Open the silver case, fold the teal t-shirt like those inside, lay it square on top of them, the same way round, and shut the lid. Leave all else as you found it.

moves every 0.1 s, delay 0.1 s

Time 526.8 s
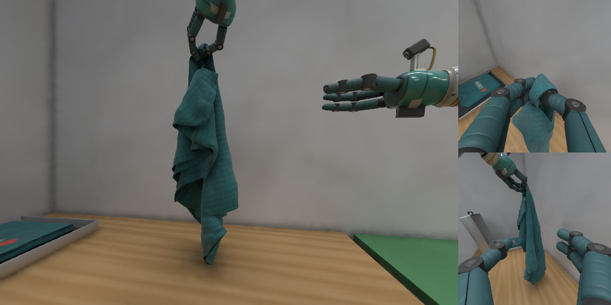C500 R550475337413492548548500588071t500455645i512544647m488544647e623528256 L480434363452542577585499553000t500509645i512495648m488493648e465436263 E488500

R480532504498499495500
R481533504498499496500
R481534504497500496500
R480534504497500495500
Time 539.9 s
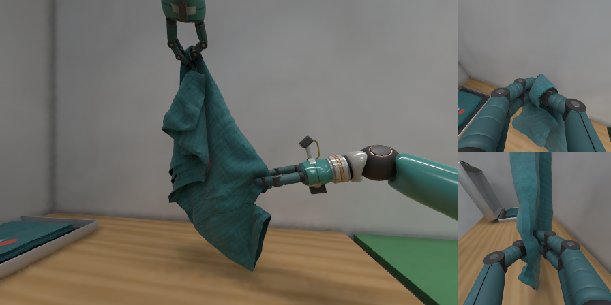C500 R521516351406519529530500596000t500490646i512505647m488504647e606532272 L471437362489542590599500512000t500509645i512495648m488494648e426435261 E488500

R523482494500502500500t500533479 L489504498500515500500
R522481493500502500500 L489505498500515500500
R520480493500502499500 L490505498500516500500
R520480493 L490506498500516500500
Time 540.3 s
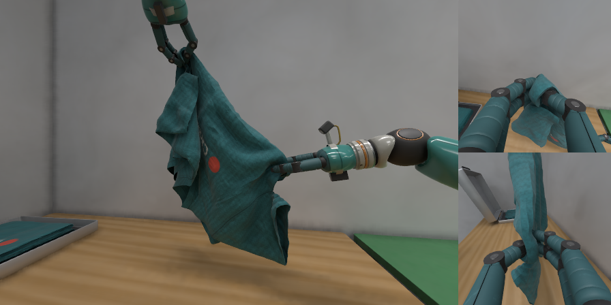C500 R530508349407520532532500595000t500490646i512505647m488504647e614528269 L467439361510542590599500489000t500509645i512495648m488494648e413440258 E488500

R519479494500502500500 L490506498500516501500
R518479494499502500500 L491507498500516501500
R517478494499502499500 L491507498500516500500
R516476494499502498500 L491507498500516500500
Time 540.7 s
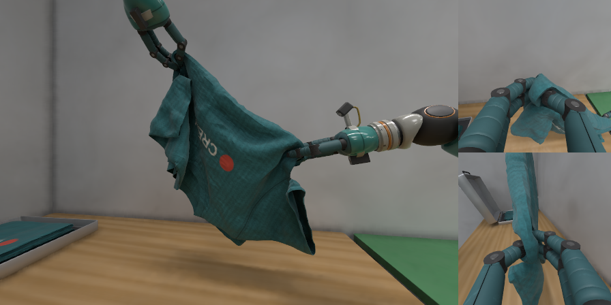C500 R539498346409522535535500594000t500490646i512505647m488504647e620523266 L464442360533542584593500464000t500509645i512495648m488494648e404446256 E488500

R515476494 L491507497500516500500
R515475494500502499500 L491508497500516500500
R515475494499502499500 L492509497500516500500
R514474494499502498500 L493509496500516500500
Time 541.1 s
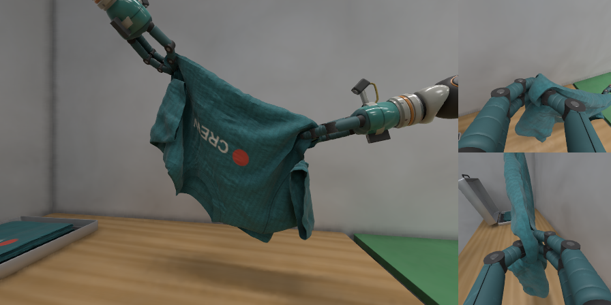C500 R545489343410524537538500593000t500490646i512505647m488504647e625516265 L461445358550542576584500445000t500509645i512495648m488494647e399454255 E488500

R513473494 L493509496500516501500
R512474494500501499500 L494509496500515501500
R512475495499502499500 L494509495500514500500
R511474495499502498500 L494509495500514500500
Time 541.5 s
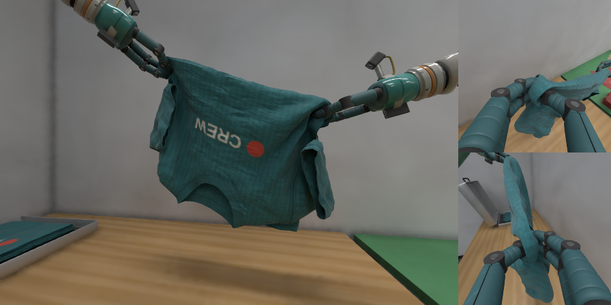C500 R550478341412526538540500592000t500490646i512505647m488504647e628508265 L458449356565542563570501428000t500509645i512495648m488494647e398460257 E488500

R509474495 L495509495500514500500
R508476496500501499500 L496509496500513500500
R508478496499502499500 L496509496500512500500
R507477496 L497508496500512500500
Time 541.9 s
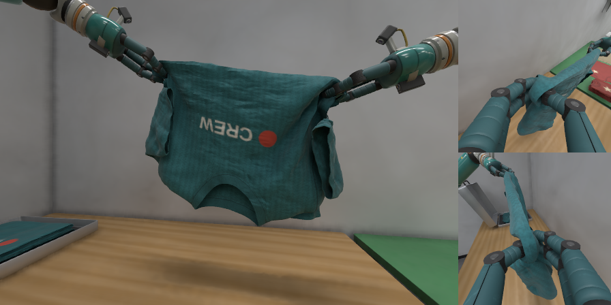C500 R554467339413529540542500591000t500490646i512505647m488504647e630500265 L457452354576542550554501416000t500509645i512495648m488495647e400464260 E488500

R506479496500501499500 L497508496500511500500
R505480497500501499500 L497508497500509500500
R504482498 L497507497499508501500
R503485498499501500500 L498505497499507501500
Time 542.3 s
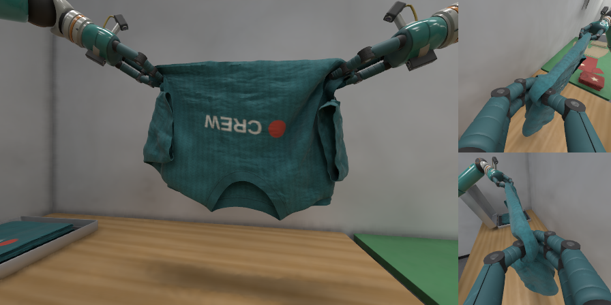C500 R556458338414530541543500590000t500490646i512505647m488504647e631494266 L455456352583543537540500409000t500509645i512495648m488495647e404465263 E488500

R502491498 L499502498500505500500
hold
hold
hold
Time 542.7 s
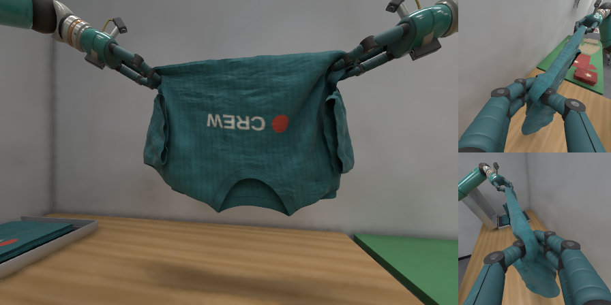C500 R556457337414531542544500590000t500490646i512505647m488504647e631492266 L455456352584542534538501407000t500509645i512495648m488495647e406465264 E488500

hold
hold
R500500501
hold
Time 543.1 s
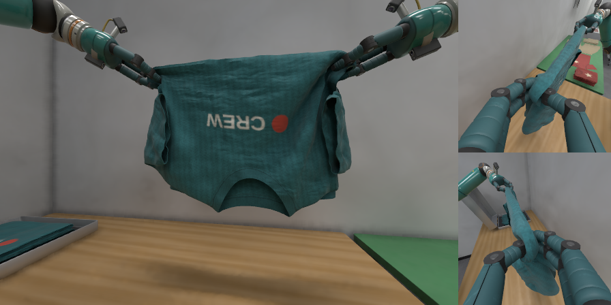C500 R556457337414530542544500590000t500490646i512505647m488504647e631492266 L455456352584542534538501407000t500509645i512495648m488495647e406465264 E488500

hold
hold
hold
hold
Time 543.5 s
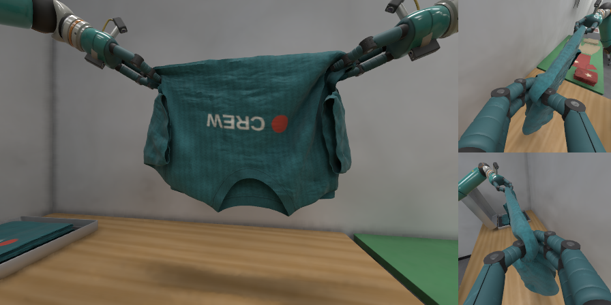C500 R556457338414530542544500590000t500490646i512505647m488504647e631492266 L455456352584542534538501407000t500509645i512495648m488495647e406465264 E488500

hold
hold
hold
hold
hold
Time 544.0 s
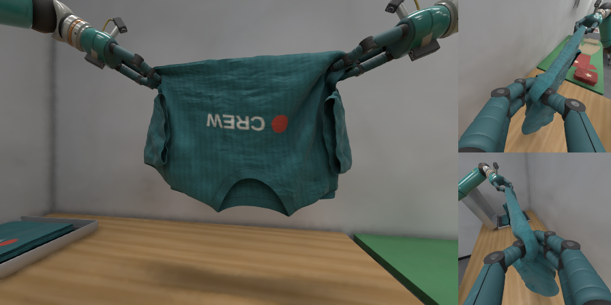C500 R556457338414530542544500590000t500490646i512505647m488504647e631492266 L455456352584542534538501407000t500509645i512495648m488495647e406465264 E488500

hold
hold
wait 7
B500500497
B500501490
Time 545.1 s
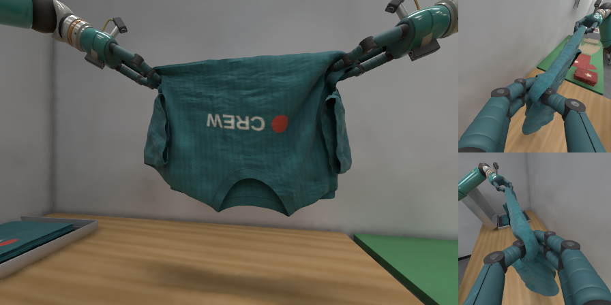C500 R556457338414530542544500590000t500490646i512505647m488504647e631492266 L455456352584542534538500407000t500509645i512495648m488495647e406465264 E488500

B499503481
B499505472
B499506463
B499506455
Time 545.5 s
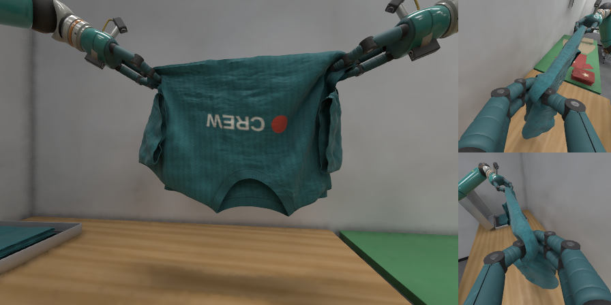C500 R556457338414530542544500590000t500490646i512505647m488504647e630492269 L455456352584542534538501407000t500509645i512495648m488495647e405465263 E488500

B499507448
B498508442
B498509436
L499500499 B498510430
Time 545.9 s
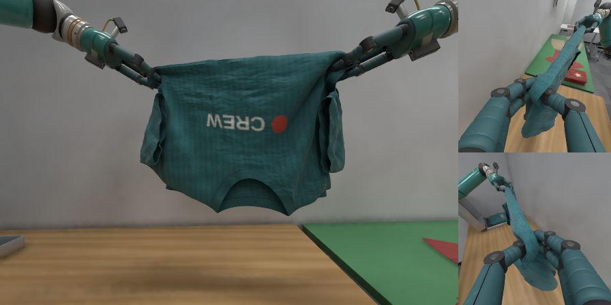C500 R556457338414530542544500590000t500490646i512505647m488504648e631492266 L455456352584543534538500407000t500509645i512495648m488495647e406465264 E488500

B498511425
B498511422
B498512420
B498512418
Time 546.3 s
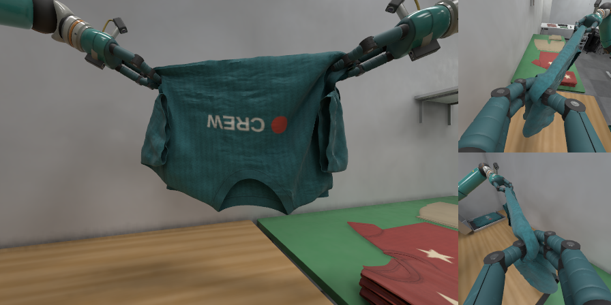C500 R556457338414530542544500590000t500490646i512505647m488504648e631492266 L455456352584543534538500407000t500509645i512495648m488495647e406465264 E488500

B498512418
B498512418
B498512418
B499511420
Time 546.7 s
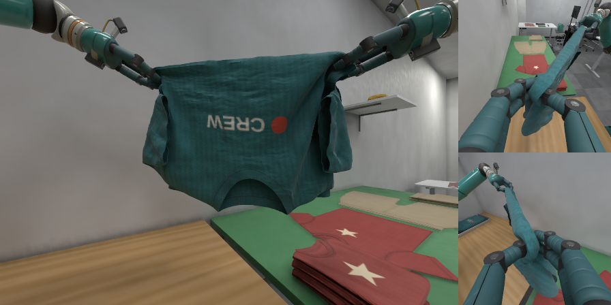C500 R556457338414530542544500590000t500490646i512505647m488504648e629492270 L455456352584543534538500407000t500509645i512495648m488495647e405465262 E488500

B499511424
B498511427
B498510432
B498509438
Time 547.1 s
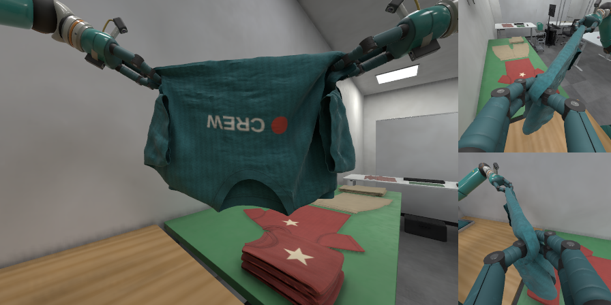C500 R556457338414530542544500590000t500490646i512505647m488504648e630492270 L455456352584542534538500407000t500508645i512495648m488495647e405465262 E488500

B498508445
B499507451
B499506459
B499504467
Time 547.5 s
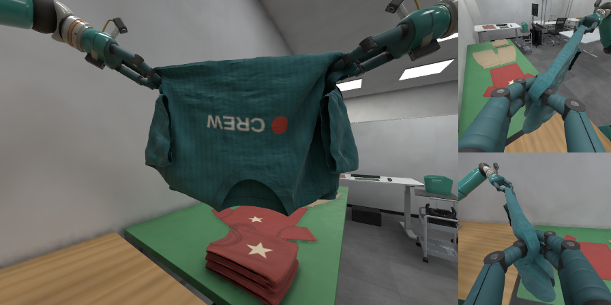C500 R556457338414530542544500590000t500490646i512505647m488504648e631492266 L455456352584542534538500407000t500508645i512495648m488495647e406465264 E488500

B499503475
B500502484
B500501492
hold
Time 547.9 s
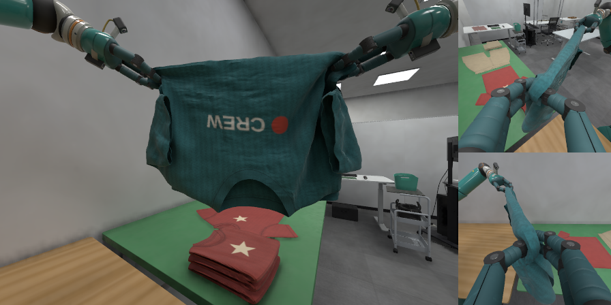C500 R556457338414530542544500590000t500490646i512505647m488504648e631492267 L455456352584542534538501407000t500508645i512495648m488495647e406465264 E488500

hold
hold
hold
hold
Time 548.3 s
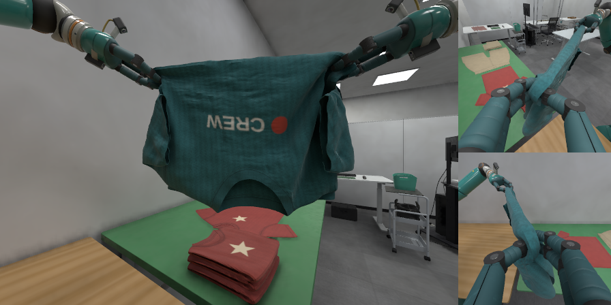C500 R556457338414530542544500590000t500490646i512505647m488504648e631492267 L455456352584542534538501407000t500508645i512495648m488495647e406465264 E488500

hold
R500500500 E502502
E517516
E542537
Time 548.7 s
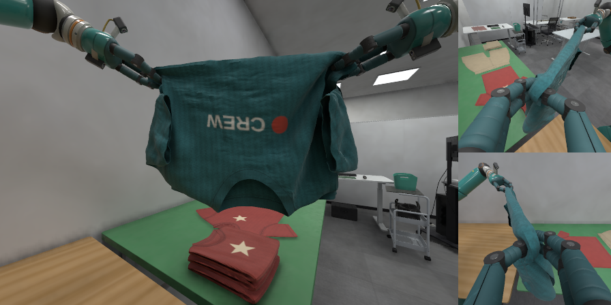C502 R560456335416530545547500588000t500490646i512505647m488504648e632492262 L459456353585542532535501406000t500508645i512495648m488495647e407464267 E490502

E563556
E565558
E546541
hold
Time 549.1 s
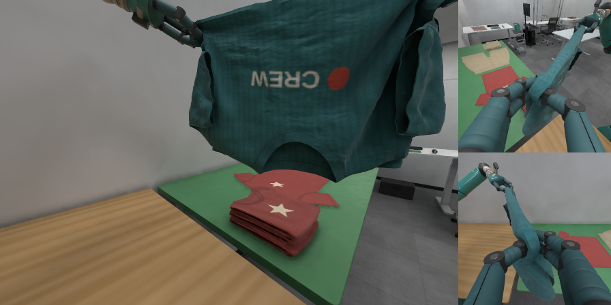C514 R582452318428530562566500576000t500490646i512505647m488504648e636487230 L488452358590542512513500401000t500508645i512495648m488495647e418460286 E503513

hold
hold
hold
hold
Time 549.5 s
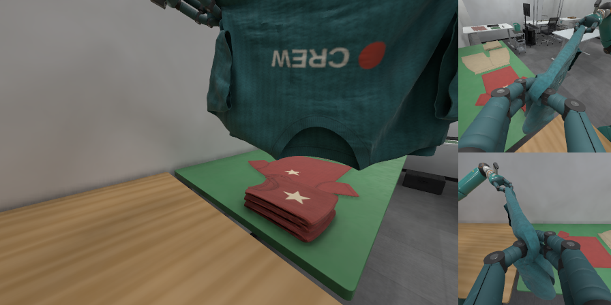C515 R585451315430530565568500573000t500490646i512505647m488504648e636487226 L492451358590542509509501400000t500508645i512495648m488495647e420459289 E505515

hold
hold
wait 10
R492497499500500499500 L494496502502499501500
R483496499500500497500 L487495506503498502500
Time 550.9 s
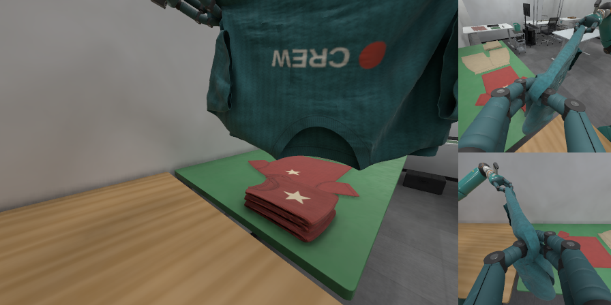C515 R583451315430531565568499573000t500490646i512505647m488504648e635486226 L491450359590543510510502401000t500508645i512495648m488495647e419459289 E505515

R478497499500501496500 L482497509503497503500
R476499500499501497500 L481501511503496504500
R475499501499501497500 L481501512504496504500
R473500501499501496500 L480500513504496504500
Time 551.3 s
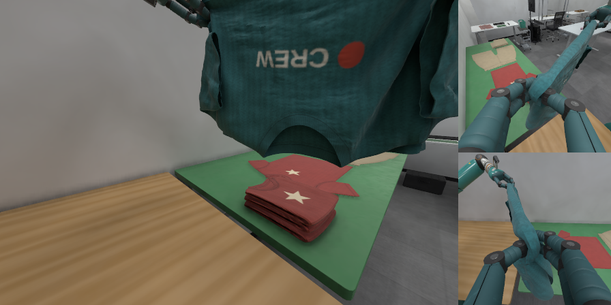C515 R574450315433535565569497573000t500490646i512505647m488504648e635482228 L484450363587547517515507401000t500508645i512495648m488495647e419456288 E505515

R471500501499500495500 L478501514504496505500
R470500501498500495500 L478501514505495505500
R470501501498501495500 L479502514505495505500
R470501500499501495500 L478502513505495505500
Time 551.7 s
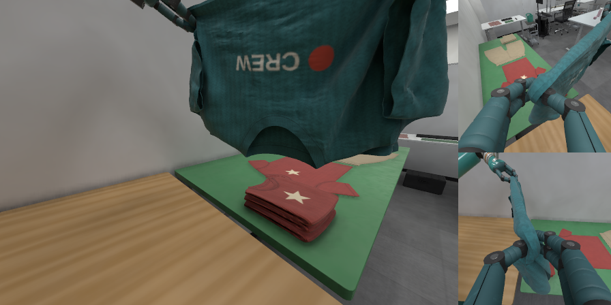C515 R560451316437543565569493572000t500491646i512505647m488504648e633476233 L473451370581552527521516404000t500508645i512495648m488495647e420453287 E505515

R471501500499501495500 L480502513505495506500
R472501500498501494500 L481502513506494506500
R474502500498501494500 L484502511506495507500
R476503499498500495500 L484503510506496508500
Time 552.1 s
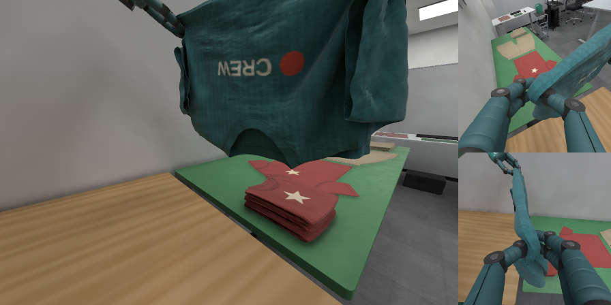C515 R548453315442550565569488571000t500491646i512505647m488504648e629471241 L465452375574557537526526407000t500508645i512495648m488495647e418452286 E505515

R478503499498500496500 L486503510507498509500
R479503499497500496500 L487504510508500510500
R479505499497499496500 L488505509508501512500
R479506499497499497500 L488506509508501512500
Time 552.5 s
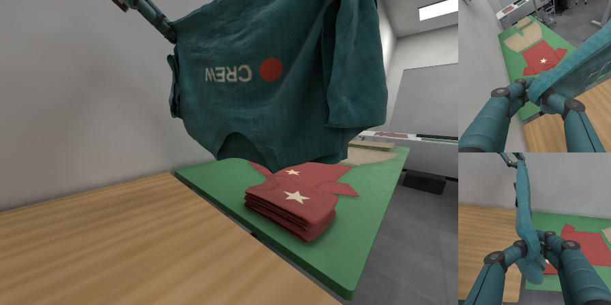C515 R540454315444555562568487572000t500491646i512505647m488504648e624468249 L460454379565562543522539411000t500508645i512495648m488495647e420449286 E505515

R479507499497499497500 L488507509509500512500
R479507499497500496500 L488508509509500512500
R480508499497500496500 L488508508508501511500
R481509499497499496500 L490508508508501511500
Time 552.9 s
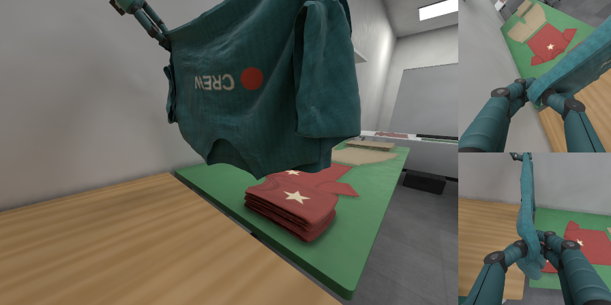C515 R531458314447561560567487573000t500491646i512505647m488504648e618466256 L455457383555567551513553416000t500508645i512495648m488495647e418450286 E505515

R483510499496499497500 L491510508508500512500
R484510500497500497500 L492510507508501511500
R485510499497500497500 L492510506507501511500
R486511499497499496500 L492511506507500511500
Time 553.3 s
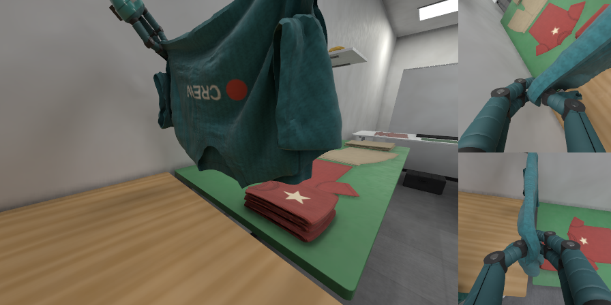C515 R524462314450566556566487574000t500491646i512505647m488504648e613464261 L451462386544569558503563423000t500508645i512495648m488495647e414452285 E505515

R488511499497499497500 L494511505507500510500
R490511499497499497500 L495511504507501510500
R491511499498500497500 L496511504507501509500
R492510499498500497500 L497511504507501509500
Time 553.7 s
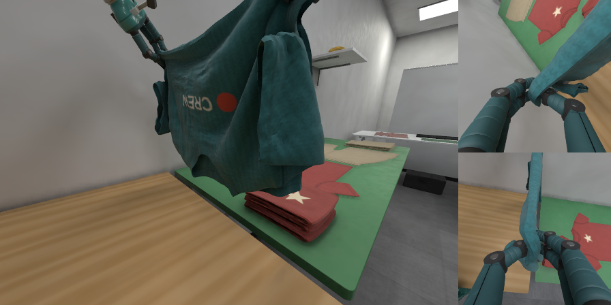C515 R519468314453571553565487575000t500491646i512505647m488504648e609464265 L448467389533568566491571431000t500508645i512495648m488495647e409454284 E505515

R493510498498499497500 L498511503506501509500
R495510498498499497500 L498510502505500508500
R496510498498500498500 L499509502505500507500
R497509499498500498500 L500509502505500507500
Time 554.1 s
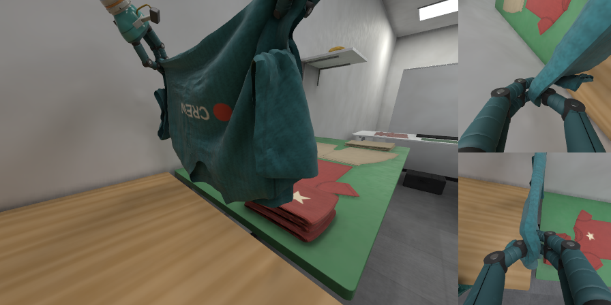C515 R517472313456575550564487576000t500491646i512505647m488504648e607465267 L447472390525566571482575436000t500508645i512495648m488495647e406456283 E505515

R498508499498500498500 L500509501505501506500
R499507499498499498500 L500508500504501505500
R499504499 L499504500502500503500
hold
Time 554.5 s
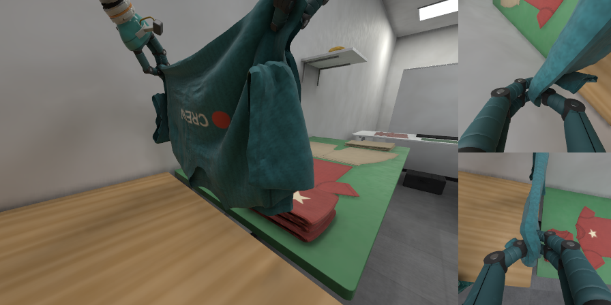C515 R517475312457577548562487577000t500491646i512505647m488504648e606465268 L447475390522564573477577440000t500508645i512495648m488495647e404457282 E505515

R500500500
L501500500
hold
hold
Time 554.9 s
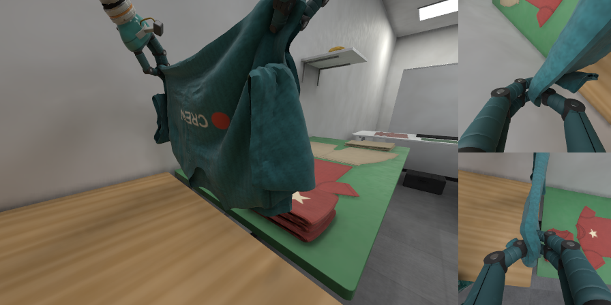C515 R517475313457577548562487577000t500491646i512505647m488504648e605465268 L447475390522564573477576440000t500508645i512495648m488495647e404457282 E505515

L500500500
L500501500
hold
hold
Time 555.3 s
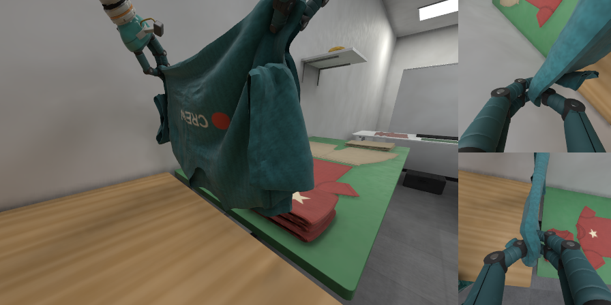C515 R517475313457577548562487577000t500491646i512505647m488504648e605465268 L447475390522564573477576440000t500508645i512495648m488495647e404458282 E505515

hold
E502500
E514500
E532500
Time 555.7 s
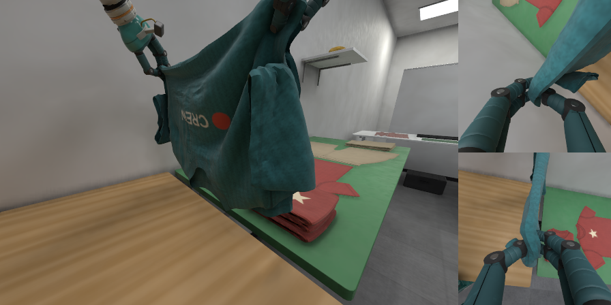C515 R518475312458577549564487576000t500491646i512505647m488504648e606465266 L449475391523564573476576440000t500508645i512495648m488495647e404458283 E506515

E543500
E536500
hold
hold
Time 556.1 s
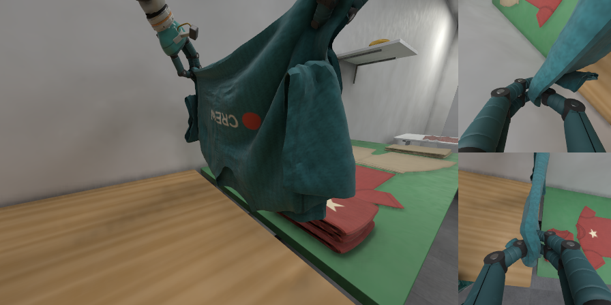C515 R530475309466577554574487566000t500491646i512505647m488504648e610465250 L474475397533564569468576444000t500508645i512495648m488495647e414458297 E514515

hold
hold
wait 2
R500506498 L498506500500500501500
R499512496 L496512501500500502500
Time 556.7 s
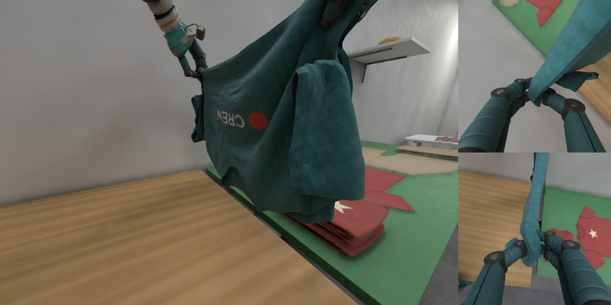C515 R531476308466577555575487565000t500491646i512505647m488504648e611466249 L476476397534564569467576445000t500508645i512495648m488495647e414458298 E515515

R499516496 L494516502500500502500
R498517495 L494517502500500502500
R497518494500501501500e504507496 L492519502499500503500
R496519494e504507497 L491519501499500503500
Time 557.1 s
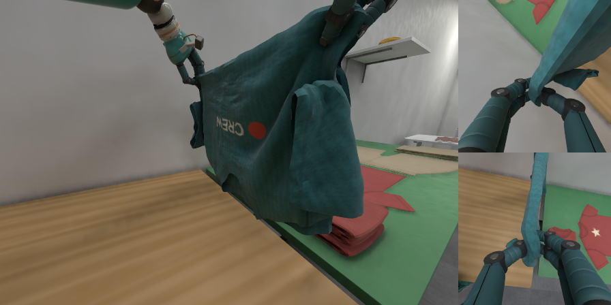C515 R530483306466576555575487564000t500491646i512505647m488504648e613469248 L473483398531566568464575444000t500508645i512495648m488495647e412461298 E515515

R494520494500500500500 L491520499500500503500
R492521494 L491521497500501504500
R490520494499500499500 L490519496500501504500
R489521493 L488521495500501504500
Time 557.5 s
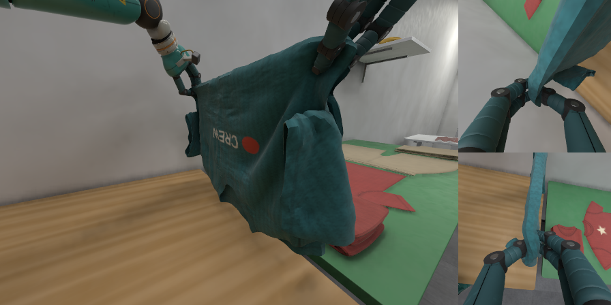C515 R527492304467577555575487564000t500491646i512505647m488504648e612473248 L469492397528568568460573444000t500508645i512495648m488495647e409463297 E515515

R488521493499500499500 L487522494500501504500
R487521492499500499500 L486521494500501503500
R486521491498499499500 L485520493500501503500
R485520490 L484521491500501504500
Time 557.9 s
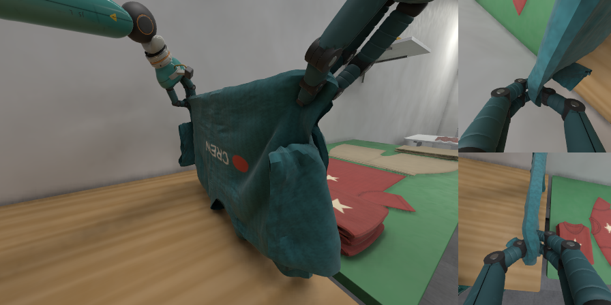C515 R522500301468578553575487565000t500491646i512505647m488504648e609477252 L464500394526569567456571445000t500508645i512495648m488495647e403466295 E515515

R483519489499500499500 L483519490500502504500
R482518489499500499500 L483518490499502504500
R482517489 L482517490499501504500
R482516489499500500500 L482517490500501504500
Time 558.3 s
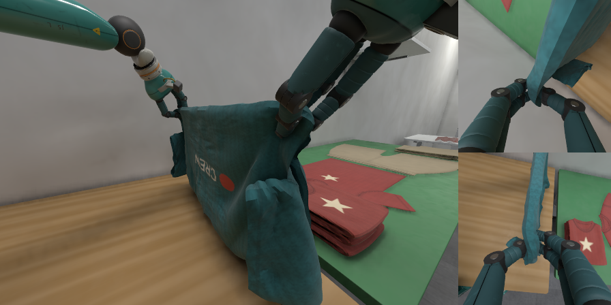C515 R515508296469580552575487565000t500491646i512505647m488504648e604482256 L457508390524571566451568445000t500508645i512495648m488495647e396468292 E515515

R482515488498500499500 L482515489500501503500
R482513489 L483513489500501503500
R483511489 L483511490500501503500
R484510489499499500500 L484511491500501503500
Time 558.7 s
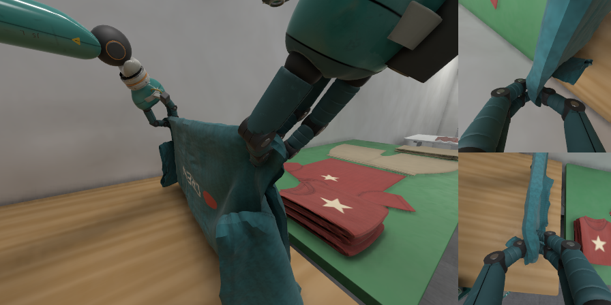C515 R507515291469581550575488565000t500491646i512505647m488504648e597485261 L448515385521572566446565446000t500508645i512495648m488495647e389469287 E515515

R486508491e487501507 L486508492500501502500
R488507492499500499500 L488507492500501502500
R493504495 L493504495
hold
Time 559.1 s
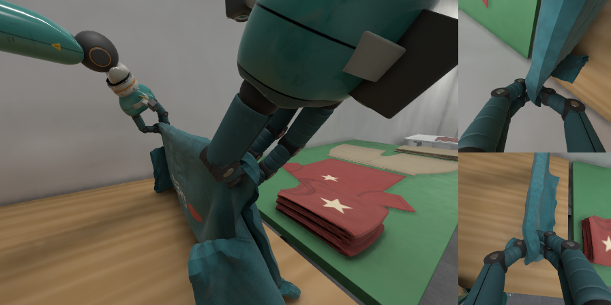C515 R502518288470582549574488566000t500491646i512505647m488504648e592486264 L444518381520573566444564447000t500508645i512495648m488495647e386469284 E515515

hold
hold
hold
hold
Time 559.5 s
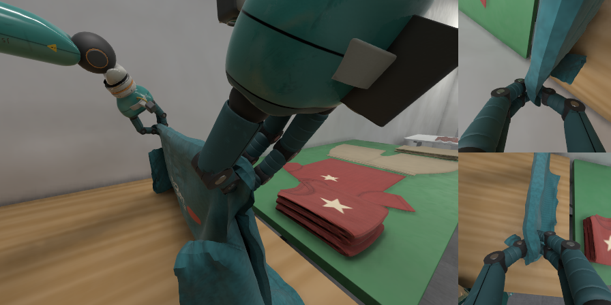C515 R502519288470582549574488566000t500491646i512505647m488504648e592486264 L443518381520573566444563447000t500508645i512495648m488495647e386469284 E515515

hold
hold
hold
hold
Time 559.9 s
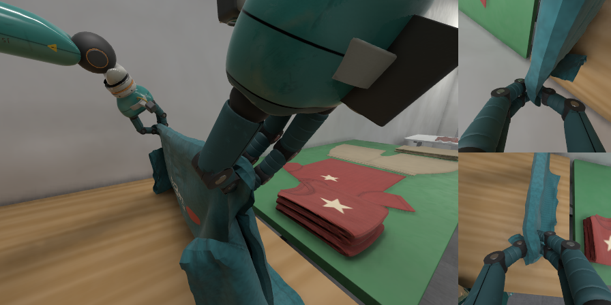C515 R502519288470582549574488566000t500491646i512505647m488504648e592486264 L443518381520573566444563447000t500508645i512495648m488495647e386469284 E515515

R501499500 L501500501 B499501500
R503499501 L502500502 B498502500
R504500502 L503500503 B497503500
R504500502 L504499503 B496503500
